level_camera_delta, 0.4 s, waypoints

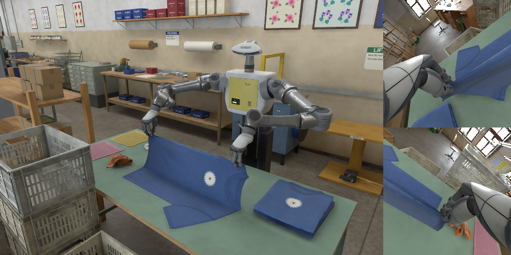R -256 586 1546, 0 100 0, -65 0 -76, 0, tips 16 38 135, 25 52 135, 6 53 136, -11 51 132. L 207 587 1148, 1 100 0, 65 0 76, 1, tips 17 -39 135, 25 -55 136, 8 -57 136, -11 -52 132. Base. Camera 1600, 0 33 94, 100 1 0

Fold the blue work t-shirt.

R473472469500500500500t504534485i495482491m500489493r500500500 L474472468500499501499t505465484i496518491m498511494r500501500 B500500500
